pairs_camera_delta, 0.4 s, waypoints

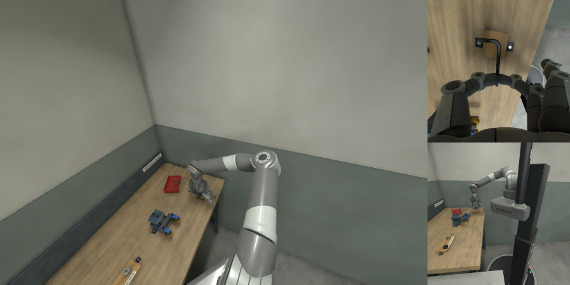R -98 369 984, 2 80 60, 96 15 -24, 0, tips 0 -14 158, 30 95 176, 0 7 161, -30 95 176. Base. Camera 937, 0 -83 -56

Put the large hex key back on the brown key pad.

position x=+3 y=+25 z=+23 rotation rx=-3.4 ry=+3.5 rz=+2.4 thumb thumb_x=+0 thumb_y=+12 thumb_z=-7 index index_x=+0 index_y=+0 index_z=+0 middle middle_x=+0 middle_y=-20 middle_z=-15 ring ring_x=+0 ring_y=+0 ring_z=+0 | base forward=+0 left=+0 turn_left=+0.0
